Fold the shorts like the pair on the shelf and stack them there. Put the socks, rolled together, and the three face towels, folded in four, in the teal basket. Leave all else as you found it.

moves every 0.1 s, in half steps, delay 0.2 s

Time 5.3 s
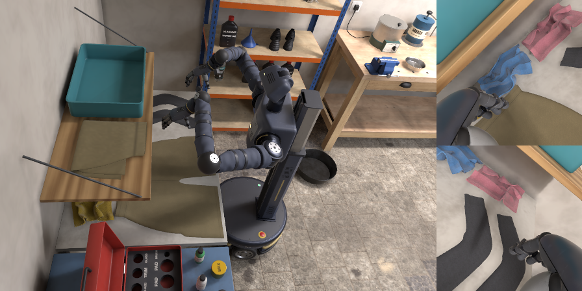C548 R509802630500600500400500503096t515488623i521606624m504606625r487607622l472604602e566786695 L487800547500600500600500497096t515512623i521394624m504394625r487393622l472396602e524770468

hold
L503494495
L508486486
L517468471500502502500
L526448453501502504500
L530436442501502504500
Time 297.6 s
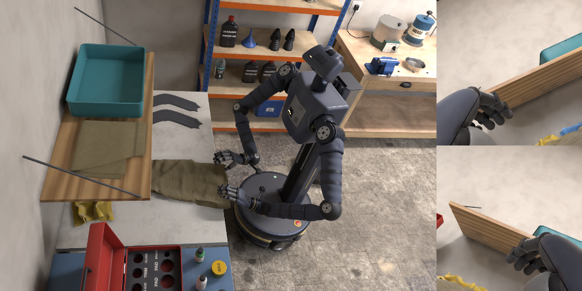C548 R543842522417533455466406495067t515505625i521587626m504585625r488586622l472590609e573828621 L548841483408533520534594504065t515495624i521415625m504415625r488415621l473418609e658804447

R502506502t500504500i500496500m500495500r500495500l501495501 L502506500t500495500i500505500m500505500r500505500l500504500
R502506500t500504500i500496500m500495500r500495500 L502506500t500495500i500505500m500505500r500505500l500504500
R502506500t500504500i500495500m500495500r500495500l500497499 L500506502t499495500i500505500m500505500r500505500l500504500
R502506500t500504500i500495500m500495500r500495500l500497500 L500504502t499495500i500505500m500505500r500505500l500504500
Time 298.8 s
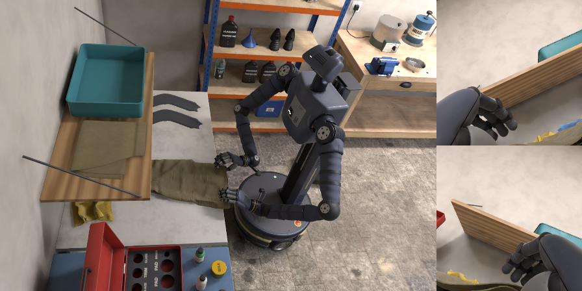C548 R544845522417533455466406494034t516519625i521569626m504566625r488567622l473577609e575830620 L549845484408533520534594504030t515479624i521434625m504433625r488433622l472434609e657806448

R502504502t500506500i500494500m500495500r500495500l500496500 L502506500t500495500i500505500m500505500r500505500l500506500
R502504502t500506500i500494500m500495500r500495500l500496500 L502506500t500495500i500505500m500505500r500505500l500506500
R500506500t500506500i500493500m500495500r500495500l500496500 L500506502t500495500i500505500m500505500r500505500l500506500
R500506500t500506500i500493500m500495500r500495500l500495500 L500506502t499494500i500505500m500505500r500505500l501506500
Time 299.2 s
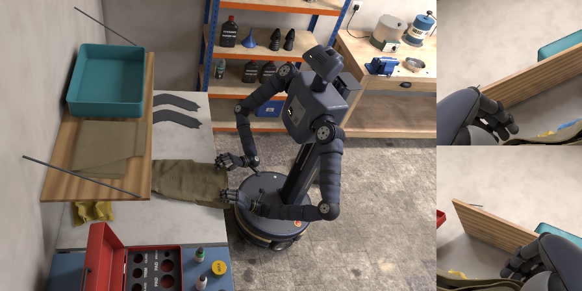C548 R545847522417533454466406494021t515525625i521562626m504560625r488561622l473572609e575830620 L549847484408533520534594504018t516473624i521440625m504440625r488439622l472442609e657806448

Rt500506500i500493500m500495500r500495500l500495500 Lt499494500i500505500m500505500r500505500l501506500
Rt500506500i500493499m500495500r500494500l500495500 Lt500494500i500505500m500506500r500505500
R500500500t500506500i500493499m500495500r500494500l500494500 Lt500494500i500506500m500506500r500505500l500503500
Rt500506500i500494499m500495500r500494500l500494500 Lt500494500i500506500m500506500r500505500
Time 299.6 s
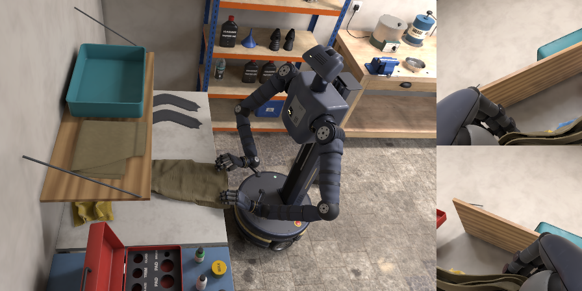C548 R545847522417533454466406494007t515532625i521554626m504554625r488555622l472566610e575830620 L549848484408533520534594504006t515467625i521446626m504446626r488445622l472449610e657807448

Rt500507500m500494500r500495500l500494500 L500500500t500493499i500506498m500506499r500505500
Rt500509499l500494500 Lt500494499i500504499m500503499
Rt500512497i499495498m500497498l500491500 Lt501481494i499509497m500506497
Rt502526490i498487495m501493496l500491500 Lt503468487i498516493m501510495
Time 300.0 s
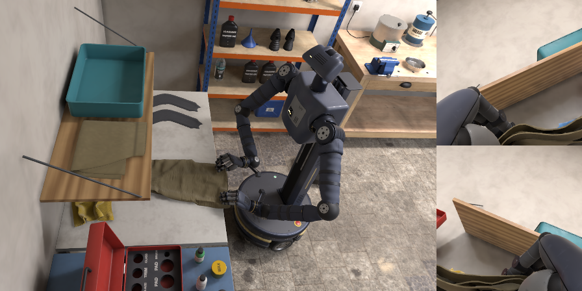C548 R545848522417533455466406494001t515534626i521550625m504549626r488548622l472559610e575830620 L549848484408533520534594504001t515466626i521450625m504450627r488451622l472451610e657807448

Rt504538482i497481491m502489494 Lt505459480i497521490m501512493
Rt505541479i498478489m502488493
Ri498478489
Rm503489494
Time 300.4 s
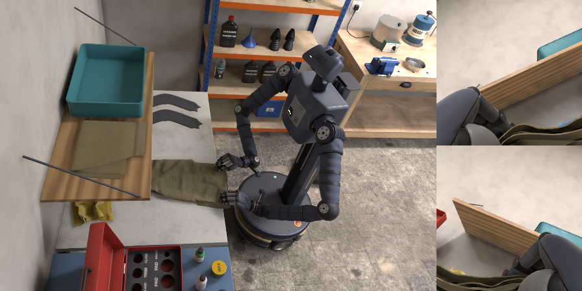C548 R545848522417533455466406494000t515537625i521550626m503548626r488547622l472550610e575830620 L549848484408533520534594504000t515465626i521449626m504450627r488452622l472451610e657807448

hold
Rt505538480
Rm503490494
R504494501502500498500 L504494499501500496500
R511488502503500491500 L510486500503500491500
R519474503503500483500 L518474501501500484500
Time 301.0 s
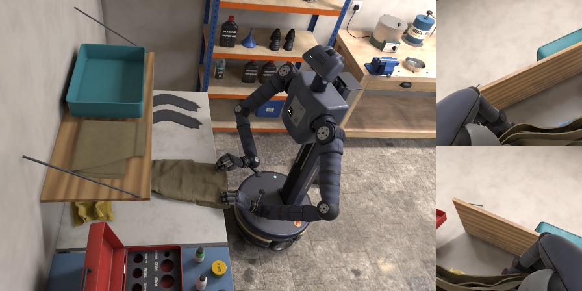C548 R545847522417533455466406494000t515537625i521551626m503548626r488547622l472549610e575830620 L549847484408534520535594504000t516465626i522449626m505450627r488452622l472451610e658806448

R525466504504502477500e494496509 L524466500502500477500
R525460506504502475500e493494505 L527460501504500475500
R525460504504502475500 L525458502503500473500
R523460504506502475500 L521458502503500473500
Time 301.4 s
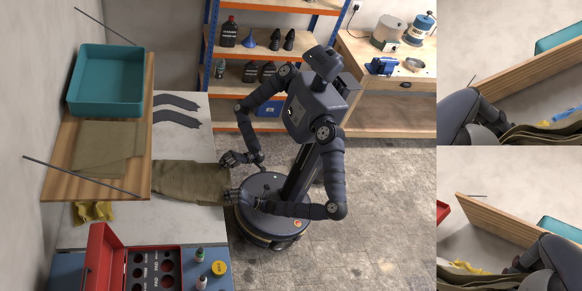C548 R550841523423547456452413492000t516537625i521551626m504548626r488547622l472549610e574830622 L554841484414546521549587506000t516465626i522449626m505450627r488452622l472451610e664796443

R521458502505500473500 L521458502503500473500
R519458503503500473500 L519460503503500473500
R518460501504502475500 L516460501503500473500
R516460501504502475500e496494480 L516460501503500473500
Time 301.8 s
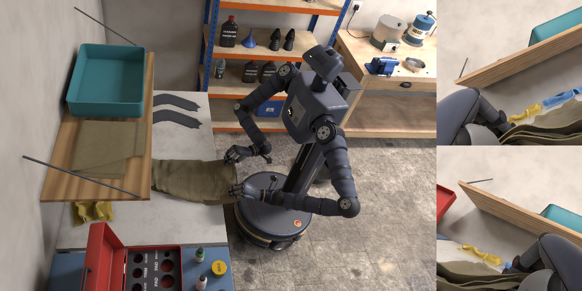C548 R555833524434562459435424490000t516537625i521551626m504548626r488547622l472549610e574830622 L559833484425562522565575508000t516465626i522449626m505450627r488452622l472451610e671784440

R514460501503500473500e492492479 L514460501503500473500i497522489m501513493
R511460502504500475500 L513460502504500475500
R509464503504500477500 L511464502504500477500
R508466501504500477500 L508468501502500477500t505460480
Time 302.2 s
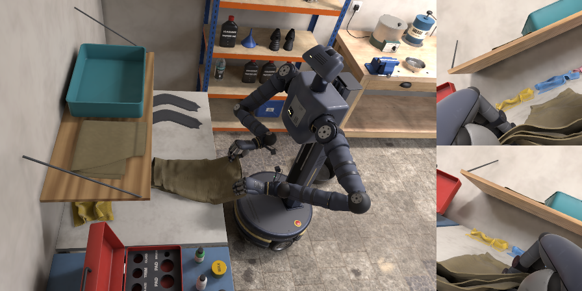C548 R558826524447575461422438488000t516538625i521551626m504548626r488547622l472549610e574829618 L563825485439575524579561510000t515465625i521449626m501451626r488453622l472451610e676774440

R506470501502500479500 L506470501502500479500
R506470501503500481500 L506470499502500479500
R504470501504500479500 L504470501502500479500
R504470501504500479500 L504470501502500479500
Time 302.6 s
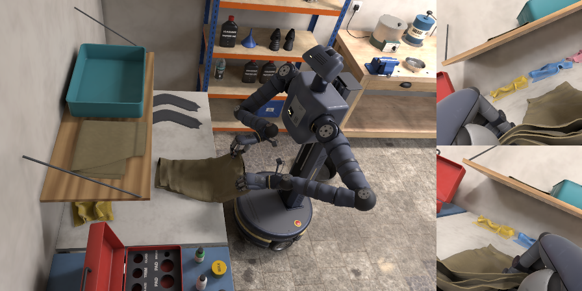C548 R560819524459583462414452486000t516538625i521551626m504548626r488547622l472549610e574828613 L564819485451583525587548511000t515465625i521449626m502451626r488453622l472451610e678770440

R504474501503500481500e497488474 L504476501502500479500
R502480500502500487500 L502482502501502486500
R500488500501502492500 L502490502503502491500
L502496502501500496500
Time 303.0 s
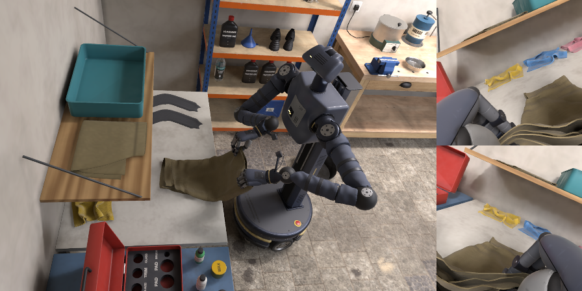C548 R561814524471589464408464485000t516538625i521551626m504548626r488547622l472549610e574826607 L566814485462589527593536511000t515465625i521449626m502451626r488453622l472451610e678769440

R502498500500500500500
hold
L500500500
hold
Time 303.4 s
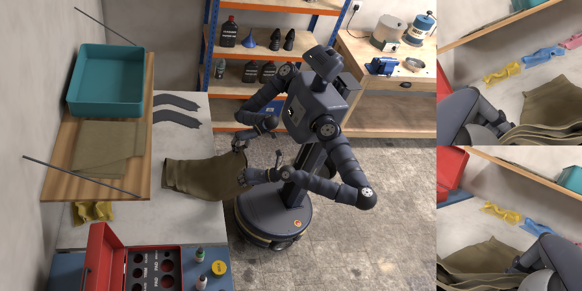C548 R561813524472589465407465486000t516538625i521551626m504548626r488547622l472549610e574826607 L566813485464589527593534511000t515465625i521449626m502451626r488453622l472451610e678768440

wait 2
R500494502 L500494500
R500482502e498482500 L500482500e500482500
R500464502e498464500 L500464500e500464500
R500452502e500454498 L500452502e500456500
R502448502e499454494 L502448502e502456500
